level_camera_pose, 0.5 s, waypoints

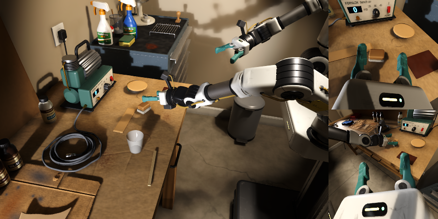R 246 395 917, -82 29 -49, -53 -10 84, 72. L -33 531 821, -76 36 54, 63 20 75, 70. Camera 1500, 1 59 81, 100 -2 0
R562599479418529451447490584072 L492633455424536554563520575070

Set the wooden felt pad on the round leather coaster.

L493634450424534555558500581072
